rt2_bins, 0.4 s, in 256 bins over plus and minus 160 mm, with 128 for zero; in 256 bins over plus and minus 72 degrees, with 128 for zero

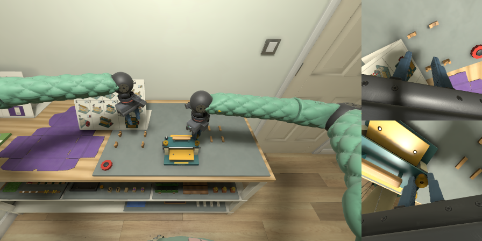R 581 -76 130, 0 0 -100, 72 -70 0, 23. L 653 240 169, 0 0 -100, -79 61 0, 39. Base. Camera 146 2 671, 71 0 -71, 0 -100 0

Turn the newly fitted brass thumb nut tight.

0 128 128 128 128 128 43 232 128 128 128 128 128 128 164 128 128 128
